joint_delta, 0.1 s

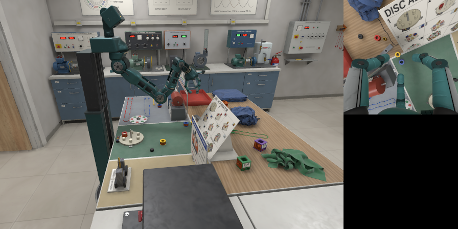R joints 6 45 115 31 -108 153, 592 3 309, 31 0 -95, -73 -64 -23, 59, tips 0 -38 153, 33 19 152, -33 19 153. Torso joints 712. Base. Camera 387 -1341 752, 2 90 -42, 100 -3 -1

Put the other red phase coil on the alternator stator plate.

R502499508503496502501t500500500i500500500m500500500 B524501534
